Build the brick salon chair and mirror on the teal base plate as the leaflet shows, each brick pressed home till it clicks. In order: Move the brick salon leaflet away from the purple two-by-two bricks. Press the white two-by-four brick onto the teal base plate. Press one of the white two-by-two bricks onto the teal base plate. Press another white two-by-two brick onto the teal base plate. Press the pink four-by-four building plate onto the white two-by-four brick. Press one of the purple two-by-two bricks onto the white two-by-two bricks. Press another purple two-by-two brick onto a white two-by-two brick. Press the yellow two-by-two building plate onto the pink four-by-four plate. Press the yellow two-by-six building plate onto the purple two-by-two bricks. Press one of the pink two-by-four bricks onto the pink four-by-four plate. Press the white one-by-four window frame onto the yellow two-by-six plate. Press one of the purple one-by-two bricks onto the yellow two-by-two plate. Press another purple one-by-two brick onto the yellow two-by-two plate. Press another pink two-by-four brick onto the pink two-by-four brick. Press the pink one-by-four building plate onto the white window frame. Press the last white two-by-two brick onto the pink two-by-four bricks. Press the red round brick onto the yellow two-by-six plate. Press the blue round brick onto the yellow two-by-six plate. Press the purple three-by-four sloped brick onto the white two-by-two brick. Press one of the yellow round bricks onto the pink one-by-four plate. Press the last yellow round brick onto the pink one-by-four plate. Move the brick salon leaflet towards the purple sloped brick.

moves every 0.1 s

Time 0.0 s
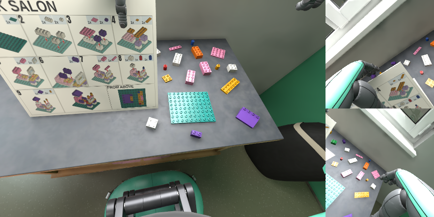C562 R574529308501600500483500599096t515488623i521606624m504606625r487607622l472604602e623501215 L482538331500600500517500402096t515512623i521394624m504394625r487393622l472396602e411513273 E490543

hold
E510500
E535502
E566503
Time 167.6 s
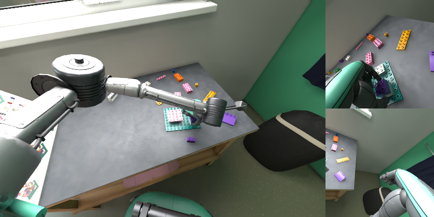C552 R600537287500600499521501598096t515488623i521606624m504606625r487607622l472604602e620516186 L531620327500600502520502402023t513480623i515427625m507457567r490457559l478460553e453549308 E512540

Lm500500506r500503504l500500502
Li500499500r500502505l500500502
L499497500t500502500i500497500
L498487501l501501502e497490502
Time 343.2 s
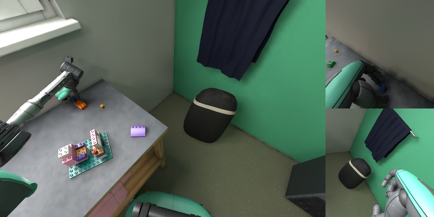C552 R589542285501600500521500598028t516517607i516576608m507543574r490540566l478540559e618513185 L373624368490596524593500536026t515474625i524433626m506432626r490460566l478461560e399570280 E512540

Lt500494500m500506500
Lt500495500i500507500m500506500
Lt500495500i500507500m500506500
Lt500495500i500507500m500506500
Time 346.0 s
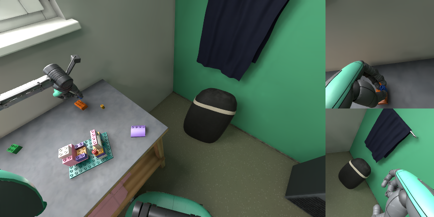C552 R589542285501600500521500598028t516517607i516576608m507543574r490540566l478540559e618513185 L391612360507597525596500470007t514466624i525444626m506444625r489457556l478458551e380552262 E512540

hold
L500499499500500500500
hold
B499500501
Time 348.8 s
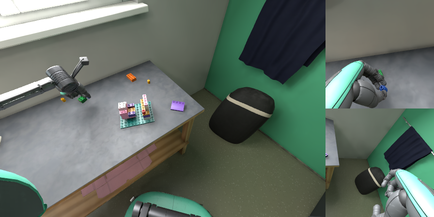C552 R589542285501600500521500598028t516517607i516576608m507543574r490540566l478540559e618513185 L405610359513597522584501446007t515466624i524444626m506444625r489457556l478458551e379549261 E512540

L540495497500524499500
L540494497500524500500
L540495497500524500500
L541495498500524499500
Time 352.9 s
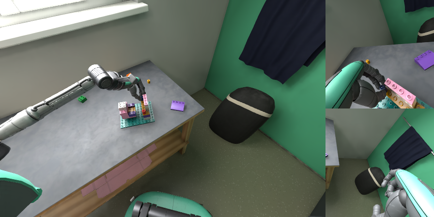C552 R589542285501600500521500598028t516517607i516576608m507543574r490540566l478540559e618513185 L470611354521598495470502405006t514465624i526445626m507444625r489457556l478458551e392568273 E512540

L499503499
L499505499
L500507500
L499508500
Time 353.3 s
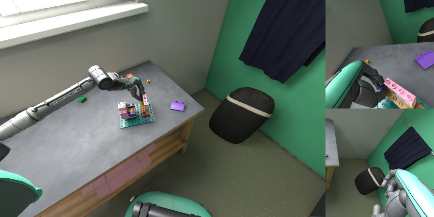C552 R589542285501600500521500598028t516517607i516576608m507543574r490540566l478540559e618513185 L470612354521598496470502405007t515465624i522443626m506444625r489457556l478458551e392568273 E512540

hold
hold
L499509500
L499510500
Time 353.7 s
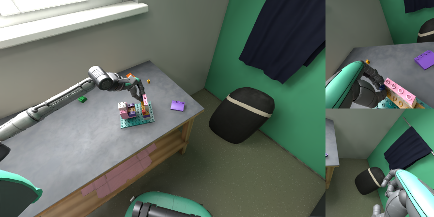C552 R589542285500600500521500598028t516517607i516576608m507543574r490540566l478540559e618513185 L470612354522598496470503405007t515466624i522443626m506445625r489457556l478458551e392568273 E512540

hold
hold
L499503499t503479493i498515494m500506498
L499498499t503480494m500505498
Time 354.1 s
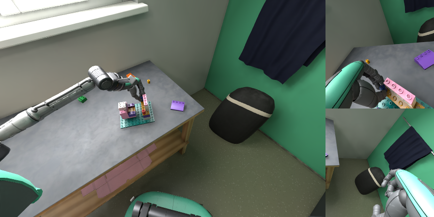C552 R589542285500600500521500598028t516517607i516576608m507543574r490540566l478540559e618513185 L470611354521598495470502405007t515466624i523443626m506444625r489457556l478458551e392568273 E512540

L499496500t503482494i499514494
L499494500t502483494
L500493500i498513495
Lt502484495i496513495
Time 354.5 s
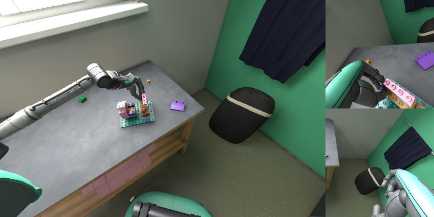C552 R589542285501600500521500598028t516517607i516576608m507543574r490540566l478540559e618513185 L470610354521598495470502405007t515466624i525444626m507444625r489457556l478458551e392567273 E512540

L500498500m499505498
L500499500
Li497513495
Lt503484495
hold
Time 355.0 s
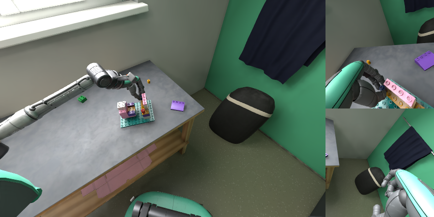C552 R589542285501600500521500598028t516517607i516576608m507543574r490540566l478540559e618513185 L470609354521598495470502405007t514466625i524444626m506444625r489457556l478458551e392567273 E512540

L500502500
L500505500
L500506500
L500506499
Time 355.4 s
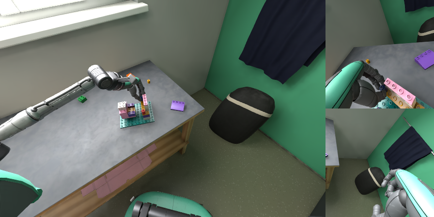C552 R589542285501600500521500598028t516517607i516576608m507543574r490540566l478540559e618513185 L470611354521598495470501405007t514466624i524444626m506445625r489457556l478458551e392568273 E512540

L500506499
L500507499
L500507500
hold
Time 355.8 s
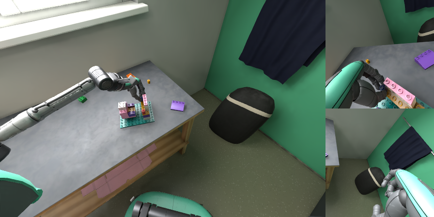C552 R589542285501600500521500598028t516517607i516576608m507543574r490540566l478540559e618513185 L470612354521598496470502405007t515466625i524444626m506445625r489457556l478458551e392568273 E512540

hold
L500505499
L500503499
L500501500
L500500500t502488497i498510497m500503499
Lt501496499i499503499m500501499
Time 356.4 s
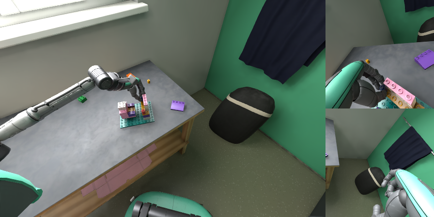C552 R589542285501600500521500598028t516517607i516576608m507543574r490540566l478540559e618513185 L470612354521598495470502405007t515466625i525444626m506445625r489457556l478458551e392568273 E512540

Lt500501500i500499500m500499500
Lt500501500
Lt500502500i500498500m500498500
Lt500502500i499498500m500497500
Lt500505499i500493499m500493500r500501501l500501501
Li499493499m500493500r500501502
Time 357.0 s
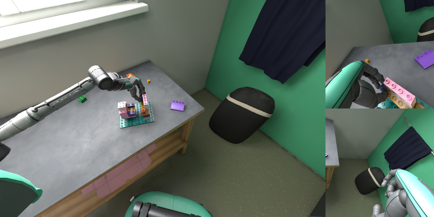C552 R589542285501600500521500598028t516517607i516576608m507543574r490540566l478540559e618513185 L470612354521598495470501405015t514470625i524439626m506441625r490457556l478459551e392568273 E512540

Lt501502500i500495499r500502506l501502505
Lr500501504l501501504
Lr500501507
Lt500499500i500501500l501501503
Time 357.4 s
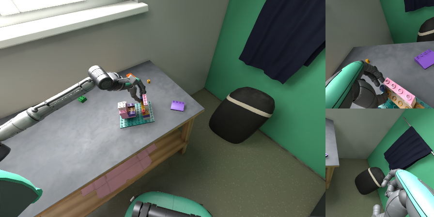C552 R589542285501600500521500598028t516517607i516576608m507543574r490540566l478540559e618513185 L470612354521598495470502405022t515472625i524434625m506436625r490459562l478460555e392568273 E512540

Lr500501503
L500499500r500500502l501501502
L500497500l500500502
L500492500
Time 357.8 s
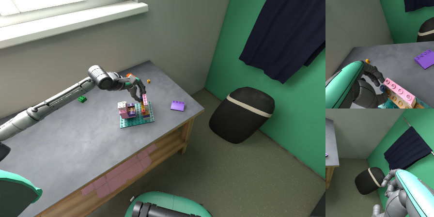C552 R589542285501600500521500598028t516517607i516576608m507543574r490540566l478540559e618513185 L470611354521598495470502405021t515472624i524435625m506436625r490460566l479462558e392568273 E512540

L500486500
L499483499
L499484499
L500490500
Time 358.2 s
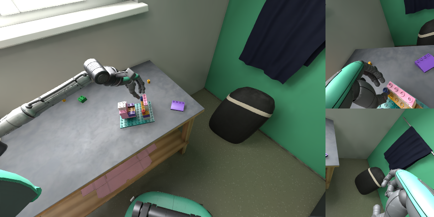C552 R589542285501600500521500598028t516517607i516576608m507543574r490540566l478540559e618513185 L470605354521598495470502405021t515472624i524435625m506436625r490459566l478461559e391566273 E512540

hold
L500499500
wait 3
Lt500501500i500498501
Lt500509502i499488503m500507494
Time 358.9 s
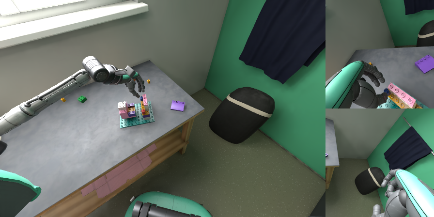C552 R589542285501600500521500598028t516517607i516576608m507543574r490540566l478540559e618513185 L470604354521598495470502405021t515472624i524435626m506436625r490459566l478461559e391566274 E512540

Lt499524502i496474502m499519477
L500500500t500533499i493466498m500520461
Lt500531497i493472496m500511464
Li498484496m501502475
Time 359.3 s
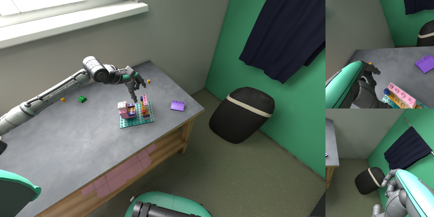C552 R589542285501600500521500598028t516517607i516576608m507543574r490540566l478540559e618513185 L470604354521598495470502405060t515503625i518400626m505457587r490459566l478461559e391566274 E512540

Li497495498m501500488
Li498498499m500500494
Lm500500497
L500498500t500494501i499502500
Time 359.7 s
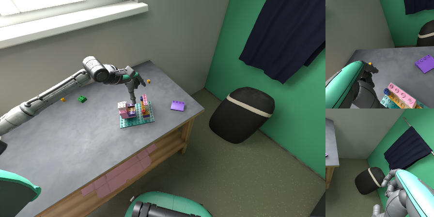C552 R589542285501600500521500598028t516517607i516576608m507543574r490540566l478540559e618513185 L470604354521598495470502405070t515512623i515397625m506456575r490459566l478461559e391566274 E512540

L501488500500501500500t500491501i500508501
L502476500500503500500t500492501i500510501
L509472500500510502500t500494500i500500499
L518474501501519503500t500495500
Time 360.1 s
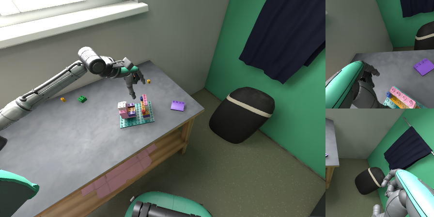C552 R589542285501600500521500598028t516517607i516576608m507543574r490540566l478540559e618513185 L472596354520598494464501407056t515502624i515407626m506456574r490459566l478461559e392564276 E512540

L526485501502525503500i500500499
L530497500502527503500t500496501i500504501
L532506500502528503500t500499500i500501500
L531511500502528503500t500497500i500502500
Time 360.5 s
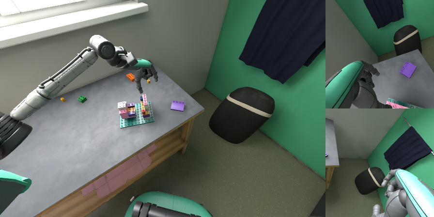C552 R589542285501600500521500598028t516517607i516576608m507543574r490540566l478540559e618513185 L484593354511599490430501428051t515498625i515407626m506456574r490459566l478461559e402567285 E512540

L530513500503527502500t500493500i500507500m500500498r500500498l500499499
L530514499504527502500t500501500i500500499m501500500r500501500l501500500
L530514499504528502500i500499500
L530514499504528502500m500500501r500500501
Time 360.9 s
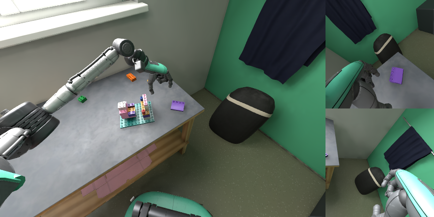C552 R589542285501600500521500598028t516517607i516576608m507543574r490540566l478540559e618513185 L497600354504600491407500463049t515497625i515408625m507456574r490460566l479461559e415570292 E512540

L530514500504528501500
L529515499504527501500
L528516499504527500500
L525518499504525500500
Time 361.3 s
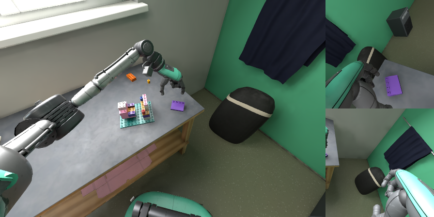C552 R589542285501600500521500598028t516517607i516576608m507543574r490540566l478540559e618513185 L509606354500600496400500503051t515498625i515408626m506456574r490460566l479461559e430570298 E512540

L519520499503519500500
L513520500502512499500
L507513500502506499500
hold
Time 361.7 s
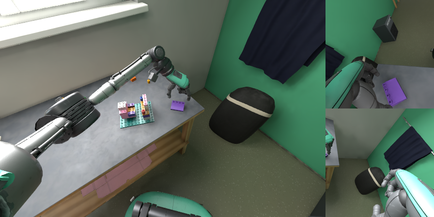C552 R589542285501600500521500598028t516517607i516576608m507543574r490540566l478540559e618513185 L516614353500600500403500524051t515498625i515408626m506456574r490460566l479461559e439571300 E512540

hold
hold
hold
L499511500
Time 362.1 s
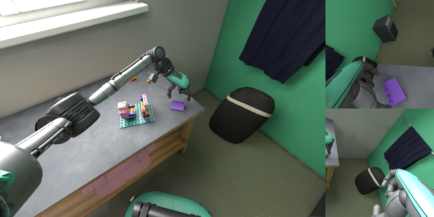C552 R589542285501600500521500598028t516517607i516576608m507543574r490540566l478540559e618513185 L516614354500600500403500524051t515498625i515408626m506456574r490460566l479461559e439571300 E512540

L499523499
L499526499
L500521500e503503498
L500512500
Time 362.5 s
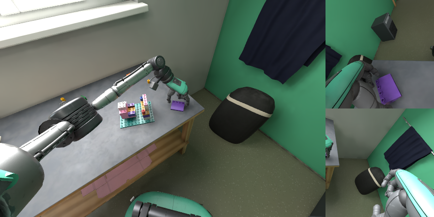C552 R589542285501600500521500598028t516517607i516576608m507543574r490540566l478540559e618513185 L515624353500600500403500524051t515498625i515408626m506456574r490460566l479461559e440573298 E512540

hold
hold
Lt500498500i500501500
Lt500492500i500507500
Lt500489500i500510500
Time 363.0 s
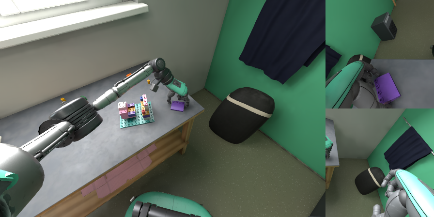C552 R589542285501600500521500598028t516517607i516576608m507543574r490540566l478540559e618513185 L515625354500600500403500524048t515496625i515410626m506456574r490460566l479461559e440573298 E512540

Lt500490500i500510500
Lt500499500i500501500
Lt501491500i501509500m500500498r500500498l500499499
Lt501482498i501518498m500500497r500500497l500500497
Lt501477497i502522497m500500497r500500497
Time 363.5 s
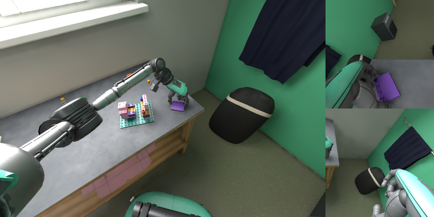C552 R589542285501600500521500598028t516517607i516576608m507543574r490540566l478540559e618513185 L515625354500600500403500524039t515490625i515416626m506456572r490460565l479461558e440573298 E512540

Lm500500497r500500497l501500497
Lt501476496i502523497m500500497r500500497
Lm500500497r500500497l501499498
Lm500500497r500500497l500499498
